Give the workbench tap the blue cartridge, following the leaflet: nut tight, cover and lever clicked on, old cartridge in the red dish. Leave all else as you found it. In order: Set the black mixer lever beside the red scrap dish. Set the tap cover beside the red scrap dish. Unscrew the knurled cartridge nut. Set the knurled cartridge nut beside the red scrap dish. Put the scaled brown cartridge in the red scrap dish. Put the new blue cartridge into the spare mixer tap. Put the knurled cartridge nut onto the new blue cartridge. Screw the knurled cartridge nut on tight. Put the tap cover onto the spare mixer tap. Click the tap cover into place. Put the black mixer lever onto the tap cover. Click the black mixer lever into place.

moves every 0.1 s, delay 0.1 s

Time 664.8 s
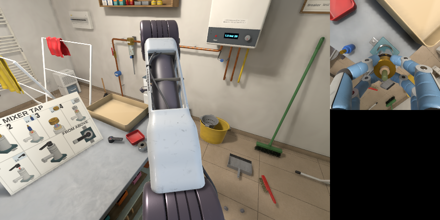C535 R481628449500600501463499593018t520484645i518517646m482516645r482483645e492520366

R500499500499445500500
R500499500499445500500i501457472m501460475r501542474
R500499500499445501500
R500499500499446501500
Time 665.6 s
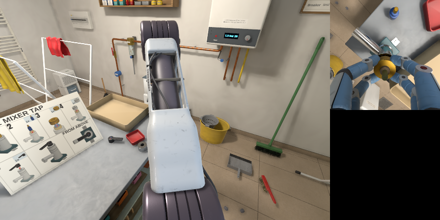C535 R481628449499600500416499446018t520484645i518517646m482516645r482483645e492520367

R500499500500445500500i501457472m501460475r501541474
R500499500500448500500i501457472m501460475r501541474
R500499500500460500500t497529484i501457472m502460475r502541474
R500499500500474500500i502457472m502460475r502541474
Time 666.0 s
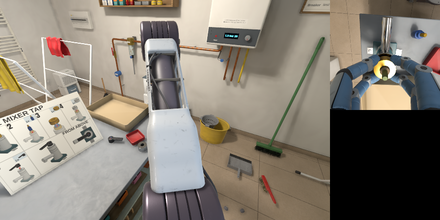C535 R481628449499600500474499403018t520484645i518517646m482516645r482483645e492520367

R501499500500487500500i502457472m502460475r502541474
Ri502457472m502460475r502541474
Ri502457472m502460475r502541474
Ri502457472m502460475r502541474
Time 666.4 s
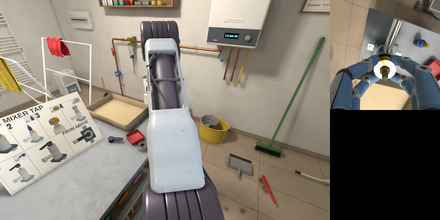C535 R481628449499600500485499401018t520483645i518517646m482516645r482483645e492520367

Rt499523489i502465481m502468483r502533482
R500499500500501499500t499508497i501487496m501488496r501512496
R500499500500502499500t500499500i500500501m500500501r500500501
Ri500501500m500501500r500499500
R501500500500502500500t500500499
Rt500500499i500500499m500500499r500500499
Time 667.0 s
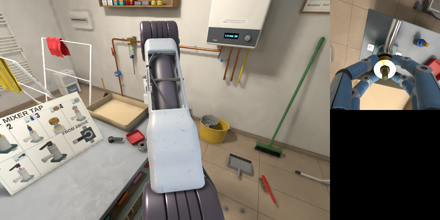C535 R481628449500600500484500401023t520481645i518520647m482519646r482481646e492520367

R500500500500503500500t500498499i500501499m500501499r500498499
R500500500500508500500t499493501i500507500m500507500r500493500
R500500500500515500500t499491501i500508500m500509500r500491500
R500500500500531500500t499494502i500507500m500508501r500492501
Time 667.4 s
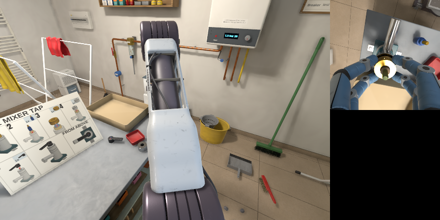C535 R481628449500600500474500403031t520477645i518524646m482523646r482477646e492520367

R500500500500547499500t499498501i500503500m500503501r500497501
R500500500500553499500
R500500500500554500500i500499500m500499500
R500500500500554500500
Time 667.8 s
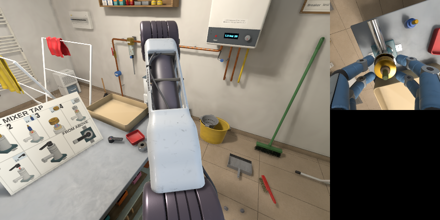C535 R481628449500600500419500442039t518473647i518528646m482528647r482472647e492520367

R500500500500555500500
R500500500500555500500
R500500500500554500500
R500500500500554499500
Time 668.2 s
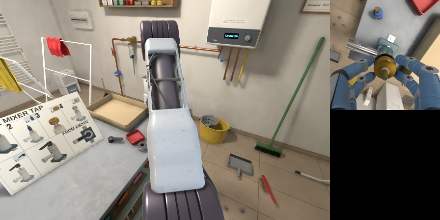C535 R481628449499600500401499511039t518473647i518528646m482527647r482472647e492520367

R500500500500554499500
R500500500500554500500
R500500500500555500500
R500499500500555500500
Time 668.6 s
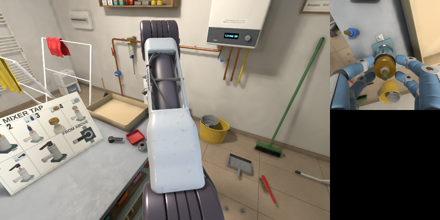C535 R481628449500600500449499586039t518473647i518528646m482527647r482472647e492520366

R500500500500554500500
R500500500500554499500
R500500500500555499500
R500500500500555499500
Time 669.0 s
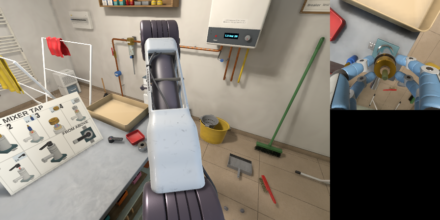C535 R481628449500600500529500596039t518473647i518528646m482527647r482472647e492520366

R500500500500554500500
R499500500501554500500
R500500500500555499500
R500500500500554499500
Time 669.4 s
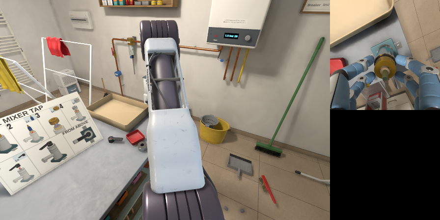C535 R481628449500600501590499543039t518473647i518528646m482527647r482472647e492520367

R500500500500554499500
R500500500500555500500
R500501500500555500500
R501500500500554499500
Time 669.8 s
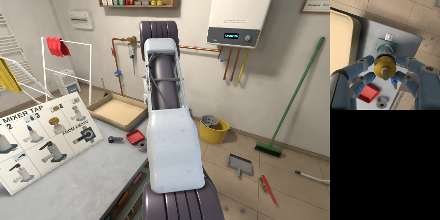C535 R481628449500600500593500463039t518473647i518528646m482527647r482472647e492520367

R500500500500552499500
R500500500500540500500
R500500500500525500500
R500500500500512500500
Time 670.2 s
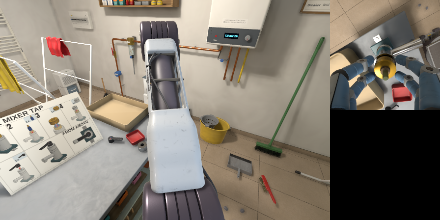C535 R481628449500600499550499413039t518473647i518528646m482527647r482472647e492520367

hold
hold
Rt500502500i500499500m500498500r500502500
R500500500500499500500t500505500i500495500m500495500r500506500
R500500500500498500500t500508500i500492500m500492500r500509500
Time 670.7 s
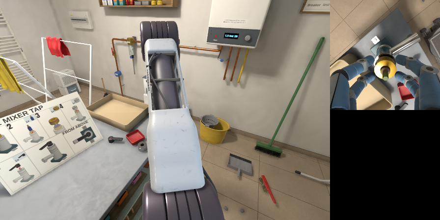C535 R481628449500600499544499410038t518473647i518527646m482527647r482473647e492520367

R500500500500497500500t500505500i500490500m500490500r500510500
R500500500500492500500t500505500i500496500m500495500r500505500
R500500500500484500500t500501500i500499500m500499500r500502500
R500501500500468500500t500513495i500482493m500482493r500520492
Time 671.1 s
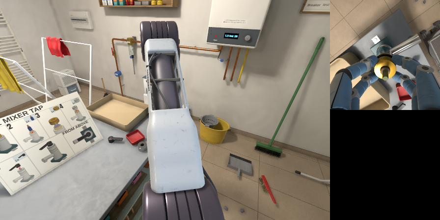C535 R481628449500600499553499415025t518480647i518521647m482520647r482480647e492520367

R500500500500453500500t500525488i500465481m500465481r500536480
R500500500500447500500t500531483i500457473m500457473r500543472
R500499500500446501500t499528484i500460475m500459474r500541474
R500499501500445501500t498527485i500460476m500461476r500539475
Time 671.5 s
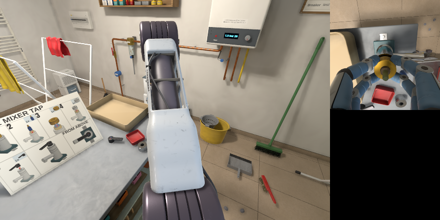C535 R481628448501600500595499468018t520484645i518518645m482517645r482484645e492520367

R500499501500445500500t498526486r500539476
R500498501500446500500
R500498501500446501500
R500499501500445501500
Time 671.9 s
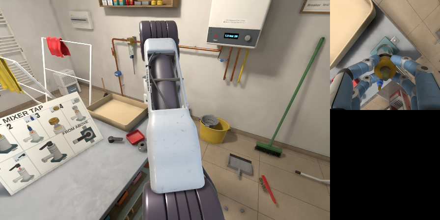C535 R481628448501600500588499548018t520484645i518518645m482517645r482484645e492520366

R500499501500445501500
R500498501500446501500
R500498501500446501500
R500499501500445501500
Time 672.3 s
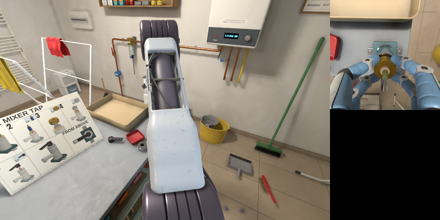C535 R481628448500600501534499594018t520484645i518518645m482517645r482484645e492519366

R499499501500445500500
R499498501500446500500
R499498501499446501500
R500499500499445501500
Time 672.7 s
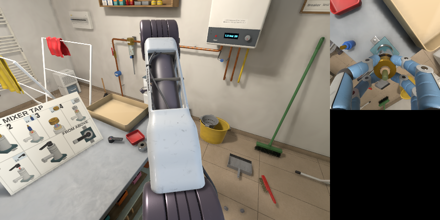C535 R481628449500600501445499583018t520484645i518518645m482517645r482484645e492520366

R500499500500445501500
R499499500500446500500
R499498500500446500500
R500498500499445500500
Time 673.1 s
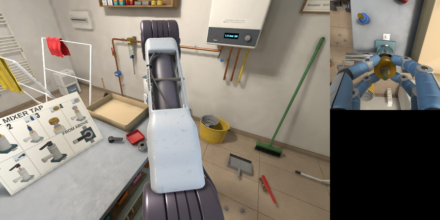C535 R481628449500600501401499516018t520484645i518518645m482517645r482483645e492520366

R500499500499445500500i501460476m501462477r501539476
R500499500499446501500i501460476m501461477r501539476
R500499500499446501500i501460476m501462477r501539476
R500498500500445500500i502461477m502462477r501539476
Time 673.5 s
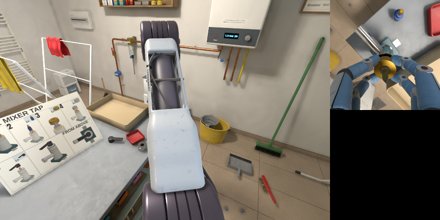C535 R481628449499600499421499438018t520484645i518518645m482517645r482484645e492520367

R500498500500448500500t497526486i502461476m502462476r502539476
R500499500500460500500i502460476m502462477r502539476
R500499500500475500500i502460476m502462477r502539476
R500499500500488500500i502460476m502461476r502539476
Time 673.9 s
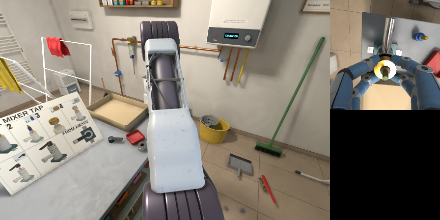C535 R481628449500600500473500404018t520484645i518518645m482517645r482484645e492520367

R500499500499496500500i502460476m502461476r502539476
Ri502460476m502461476r502539476
Ri502460476m502461476r502539476
Ri502460476m502461476r502539476
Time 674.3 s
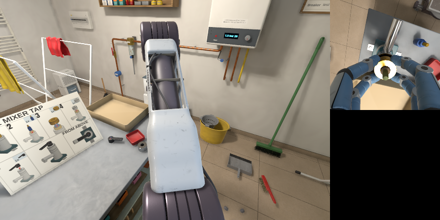C535 R481628449500600499484499401018t520484645i518518645m482517645r482484645e492520367

Ri502460476m502461476r502539476
R500498500i502460476m502461476r502539476
Ri502460476m502461476r502539476
Ri502460476m502461476r502539476
Ri502460476m502461476r502539476
Ri502460476m502461476r502539476
Ri502460476m502461476r502539476
Rt499514494i501478490m501478490r501522490
R500498500500501500500t501500500i500499500m500499500r500501500
Rt500499500i500501500m500501500r500499500
R501498500500502499500
Rt499500499i500500499m500500499r500500499
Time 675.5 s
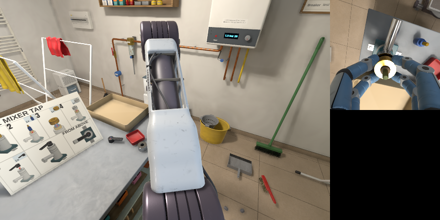C535 R481628449500600499482499402023t520482646i518521646m482520646r482481646e492520367

R500499500500502500500t499500499
R500499500500505500500t499496500i500503500m500503500r500496500
R500499500500510500500t499492500i500507500m500507500r500491500
R500500500500522500500t499490501i500508501m500508500r500490501
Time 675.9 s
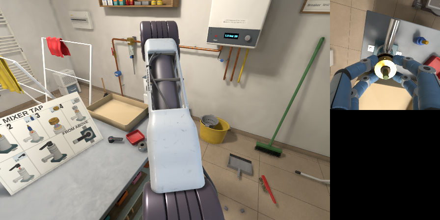C535 R481627449500600500476500403027t519479645i518523646m482522646r482479646e492520367

R500500500500540500500t499495501r500494501
R500500499500551500500i500501501m500502501r500498501
R500500499500554500500
R500501500500554500500r500501500
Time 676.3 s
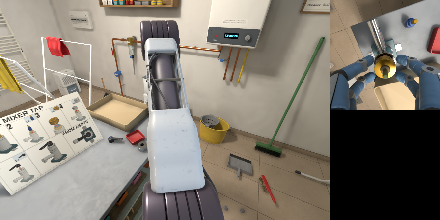C535 R481627449499600500418499443040t518473646i518528647m482528647r482472647e492520367

R500500500500554499500m500499500
R500500500499555499500
R500500500500555500500
R501500500500555500500
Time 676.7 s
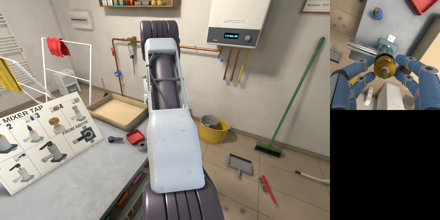C535 R481627449499600500401499512039t518473646i518528647m482528647r482472647e492520367

R500500500500554500500
R500500500500554499500
R500500500500555499500
R500500500500555500500
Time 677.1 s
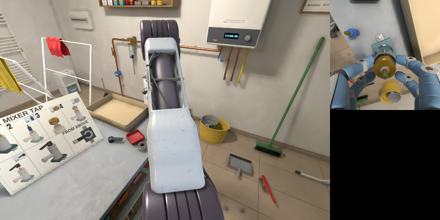C535 R481627449500600500450500587039t518473646i518528647m482528647r482472647e492519366

R500500500500554500500
R500500500500554499500
R499500500500555499500
R500500500501555500500
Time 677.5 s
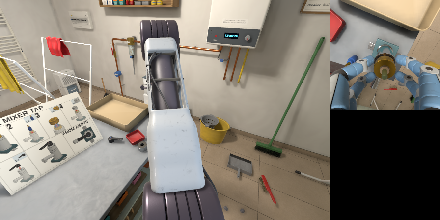C535 R481627449500600500520500598039t518473646i518528647m482528647r482472647e492520366

R500500500501554500500
R500500500500554499500
R500500500500555499500
R500500500500555500500
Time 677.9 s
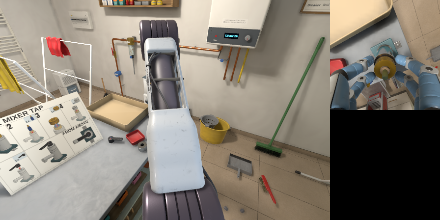C535 R481627449501600500591499542039t518473646i518528647m482528647r482472647e492520366

R500500500500554500500
R500500500500554499500
R500500500500555499500
R500500500500555500500
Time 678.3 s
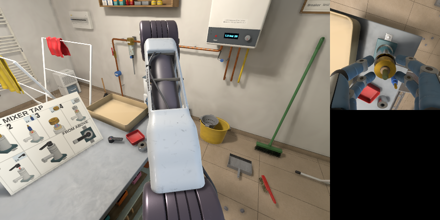C535 R481627449501600500592499461039t518473646i518528647m482528647r482472647e492520367

R501500500500554500500
R500500500500546499500
R500500500500533499500
R500500500500519500500
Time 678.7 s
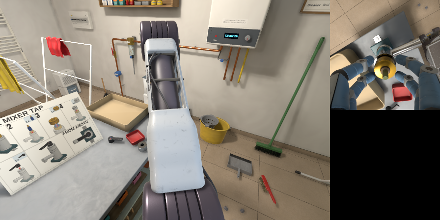C535 R481627449501600499548499412039t518473646i518528647m482528647r482472647e492520367

hold
R500500500500501500500
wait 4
R499501500
hold
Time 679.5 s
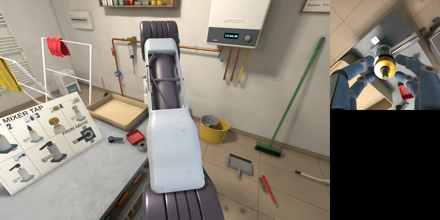C535 R481627449500600499542499409039t518473646i518528647m482528647r482472647e492520367

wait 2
Rt500503500i500496500m500496500r500504500
R500501500500499500500t500507500i500492500m500493500r500507500
R500501500500498500500t500509500i500490500m500490500r500510500
R500500500500497500500t500505500i500494500m500495500r500506500
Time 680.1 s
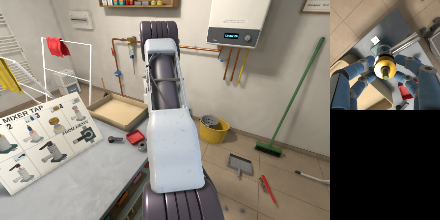C535 R481628449500600499543499410030t518477646i518523647m482523647r482477647e492520367

R500500500500492500500t500505500i500499500r500506500
R500500500500484500500t500507498i500489496m500490497r500510497
R500500500500468500500t500519492i500470486m500471487r500528487
R500500500500453500500t500528484i500456473m500458474r500541474
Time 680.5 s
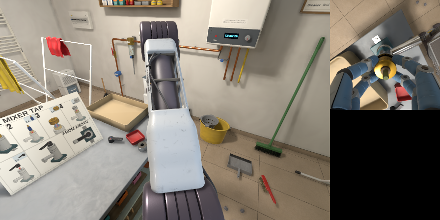C535 R481628449501600499560499420022t518482647i518520647m482520647r482481647e492520367

R500499500500447501500t500528485i500459475m500460475r500540475
R500498500500445501500t499526487i500461478m500462478r500537478
R500498501500445501500t498525487i500460477m500462478r500537478
R500498501500445500500i500460476r500538477
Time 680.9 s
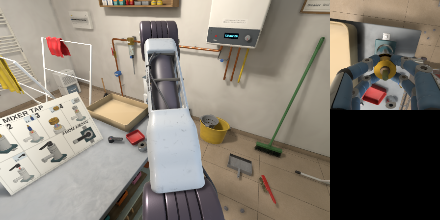C535 R481628448501600500599499487018t520484645i518518646m482517645r482484646e492520367

R500498501500445500500
R500498501500445501500
R500497501500446501500i500461477
R500497501500446501500
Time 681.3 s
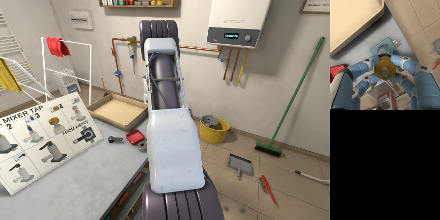C535 R481628448501600500583499556018t520484645i518518646m482517645r482483646e492520366

R500497501500445501500
R499497501500445500500
R499497501500445500500
R499497501500445501500
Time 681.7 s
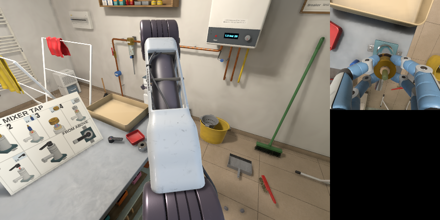C535 R481628449500600501504499600018t520484645i518518646m482517645r482483646e492519366

R500497501500446501500
R500499500499446500500
R500500500500445500500
R500500500500445501500
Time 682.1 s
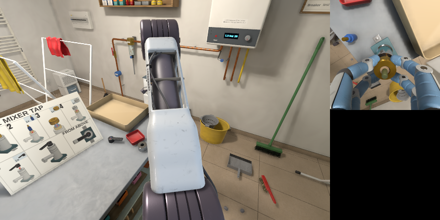C535 R481627449500600501429499571018t520484645i518518646m482517645r482483646e492519366

R500499500500446500500
R500500500500446500500t498526486i501461477m501463478r501538477
R500500499499445500500i501461477m501463478r501538477
R500500500499445500500i501461477m501463478r501538477
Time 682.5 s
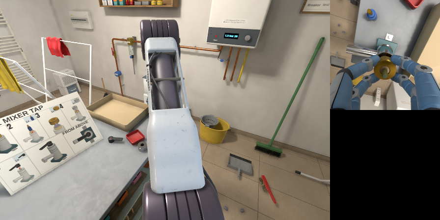C535 R481627449499600500400499496018t520484645i518518646m482517645r482483646e492520367

R499499500500445501500i501461477m501463478r501538477
R500499500500445501500i502461477m502463478r502538477
R501499500500446500500i502461477m502463478r502538477
R500500500500448500500i502461477m502463478r502538477
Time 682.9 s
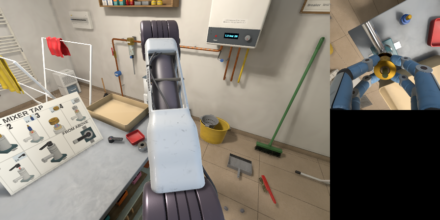C535 R481627449499600499429499430018t520484645i518518646m482517645r482483646e492520367

R500500500500460500500i502461477m502463478r502538477
R500500500500475500500i502461477m502463478r502538477
R500500500500488500500i502461477m502463478r502538477
Ri502461477m502463478r502538477
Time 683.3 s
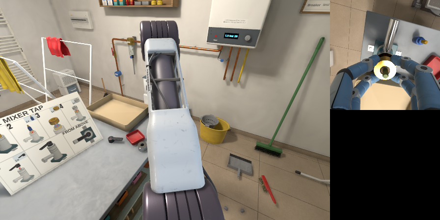C535 R481627449500600499483499401018t520484645i518518646m482517645r482483646e492520367

Ri502461477m502463478r502538477
R500500500500500500500i502461477m502463478r502538477
Ri502461477m502463478r502538477
R500498500i502461477m502463478r502538477
R500489500t497526486i502461477m502463478r502538477
R499478499500502500500i502461477m502463478r502538477
